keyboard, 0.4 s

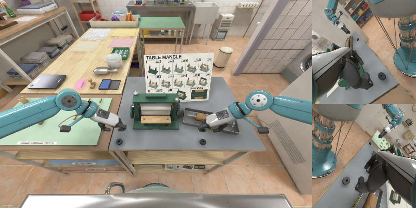R 239 480 240, 0 100 0, -100 0 0, 19, tips 17 23 107, 17 71 108, 6 44 74. L -187 479 243, 0 100 -1, -100 0 0, 19, tips 17 -23 106, 17 -71 107, 6 -43 74. Base. Head 0 50. Camera 594, 0 77 64, 100 0 0

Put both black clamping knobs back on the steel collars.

R> d5 f67 s5 L> a3 f67 s7
